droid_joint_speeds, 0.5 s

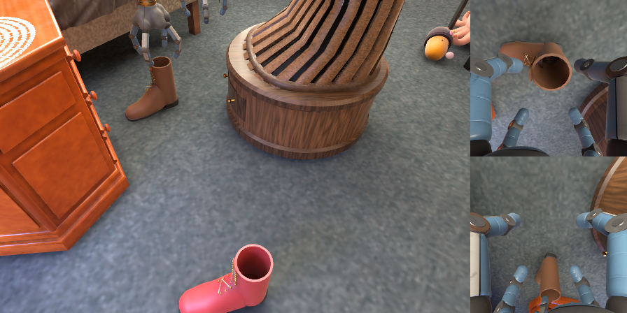R joints -4 -23 14 121 5 -99 -98, 354 -325 310, 0 0 -100, 0 100 0, 124, tips 0 -72 179, 72 0 179, 0 72 179, -72 0 179. L joints -72 23 53 73 -19 -88 92, 551 -102 262, -1 1 -100, -34 -94 0, 118, tips 0 68 179, 68 0 179, 0 -69 178, -69 0 179. Torso joints 23. Camera 400 989 867, -9 -65 -75, -99 13 1

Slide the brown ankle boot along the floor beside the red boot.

[0.00, 0.00, 0.00, 0.00, 0.00, 0.00, 0.00, 0.36, 0.000, 0.000, 0.000, 0.000, 0.000, 0.000, 0.000, 0.000, 0.000, 0.000, 0.000, 0.000, 0.04, 0.07, -0.03, -0.10, -0.05, 0.04, 0.03, 0.40, 0.000, 0.000, 0.000, 0.000, 0.000, 0.000, 0.000, 0.000, 0.000, 0.000, 0.000, 0.000, 0.000]
